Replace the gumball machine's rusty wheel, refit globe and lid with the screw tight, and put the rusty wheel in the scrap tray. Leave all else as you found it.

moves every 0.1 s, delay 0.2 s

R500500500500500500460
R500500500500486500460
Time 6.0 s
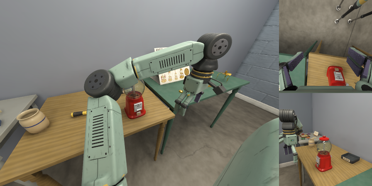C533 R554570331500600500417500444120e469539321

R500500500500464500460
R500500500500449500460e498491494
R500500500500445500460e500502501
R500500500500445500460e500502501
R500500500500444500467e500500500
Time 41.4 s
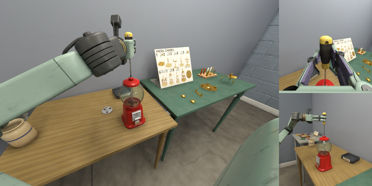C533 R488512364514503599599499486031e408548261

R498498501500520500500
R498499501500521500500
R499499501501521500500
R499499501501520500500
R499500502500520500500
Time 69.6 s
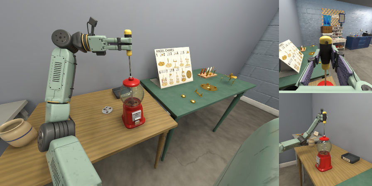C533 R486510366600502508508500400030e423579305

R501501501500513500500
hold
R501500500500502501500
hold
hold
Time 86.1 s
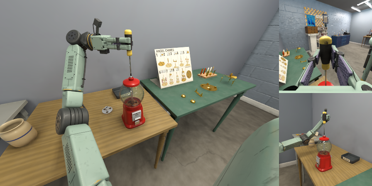C533 R486510366598502482482501402030e433572313

R499502499500484500500
R499502499500480501500
R500502499499480501500
R500502500499479501500
R499502499499480501500
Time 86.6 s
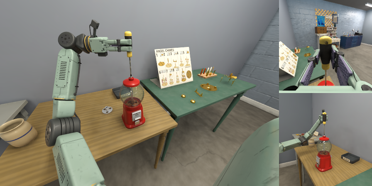C533 R486511366600501504504502400030e425579307

R500502499499480501500
R500502499499480501500
R500502499499479501500
R500502499499479501500
R501502499499480502500
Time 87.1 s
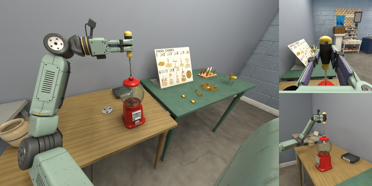C533 R486511365591500540540502409030e414584293

R501502499498480502500
R500502499498480502500
R500502499498479501500
R500502499498479501500
R501502499498479502500e497450453
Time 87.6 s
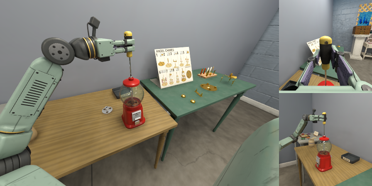C533 R486511365571500571571501429030e405577274

R501502499498479502500
R501502499498479502500e510448465
R501503499498479501500
R501503499498479501500
R502503500498479501500e512474509
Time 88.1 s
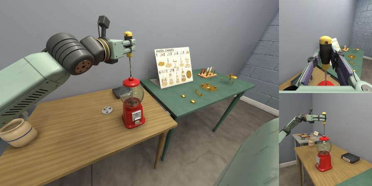C533 R487511364540501592592501460030e405554252

R502502500498481501500e510484523
R500498500498491500500e503499521
R499495500498503499500e495514513
R498494499499513499500
R499496500500518500500
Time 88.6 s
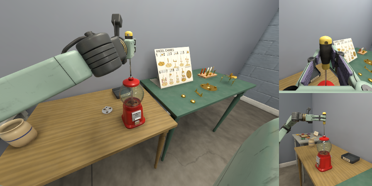C533 R487511364515502599599502485030e409543256

R498498501500520500500
R498499501500521500500e491529504
R499499500501521500500
R499500500501521500500
R499501501500520500500
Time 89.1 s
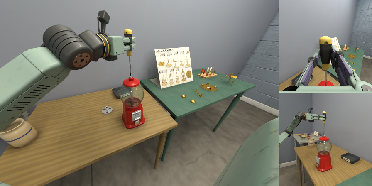C533 R487509364547503588588501453030e404557258

R499500502500520500500
R500500501500520500500
R500500501501520500500
R500500501501520500500
R500500502500520501500
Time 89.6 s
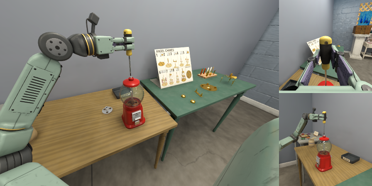C533 R486509365576502565565501424030e406576275

R500500502500521501500
R500500501500520500500
R501501501500520500500
R501500501500520500500
R501500502500520500500
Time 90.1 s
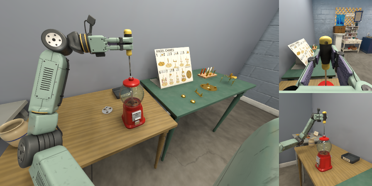C533 R486509365594502533533501406030e414582293

R501500501500520500500
R501500501500520500500
R501500501500519500500
R501500501500516500500
R501501501500513500500
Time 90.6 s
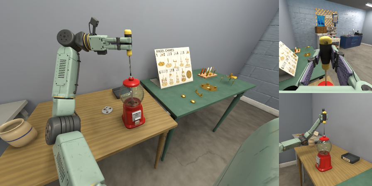C533 R486509366600502497497501400030e426577307

hold
R501500500500502500500
hold
R500500500
hold
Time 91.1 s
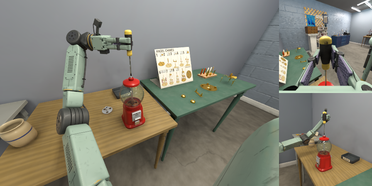C533 R486510366598502481481501402030e433572314

R500504500500500501500
R500506500500499501500
R499505500500492500500
R499503499500484500500
R499502499500480500500
R499502500499480501500
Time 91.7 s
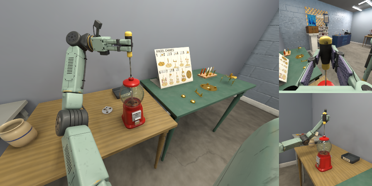C533 R486511366599502486486502401030e431575312

R499502500499479501500
R499502499499479501500
R500502499499479501500
R500502499499480502500
R500502499499480502500
